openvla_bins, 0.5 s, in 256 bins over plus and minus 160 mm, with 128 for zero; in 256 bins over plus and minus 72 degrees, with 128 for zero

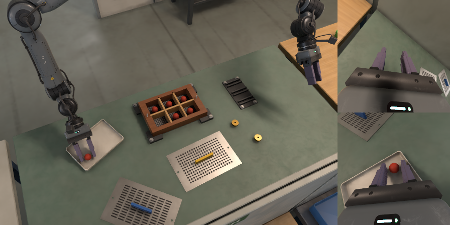R -323 172 1159, 32 94 16, -91 35 -22, 39. L 567 -127 1131, 28 95 14, -72 31 -62, 42. Base. Camera 1087, 0 -55 -84

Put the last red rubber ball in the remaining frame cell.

128 128 128 128 128 129 52 128 128 128 128 128 128 113 128 128 128
